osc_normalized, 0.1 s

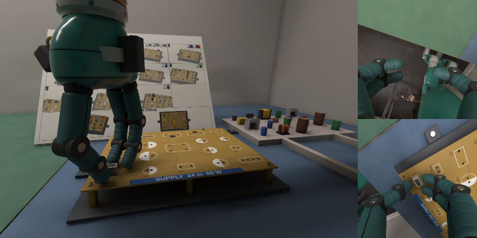R 371 26 51, 0 1 -100, 89 -46 0, 16, tips 0 -17 146, 12 17 147, -12 15 146. L 272 326 202, 0 1 -100, 28 -96 -1, 43, tips 0 31 130, 12 -29 130, -12 -29 131. Base. Head -11 15. Camera 186 -18 150, 95 -19 -26, -19 -98 0

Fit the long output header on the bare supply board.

[0.003, -0.004, 0.028, 0.000, 0.000, 0.000, 0.74, 0.000, 0.000, 0.000, 0.000, 0.000, 0.000, 0.000, 0.000, 0.000, 0.000, 0.000, 0.000, 0.000, 0.000, 0.000, 0.32, 0.000, 0.000, 0.000, 0.000, 0.000, 0.000, 0.000, 0.000, 0.000, 0.000, 0.000, 0.000, 0.000, 0.000]
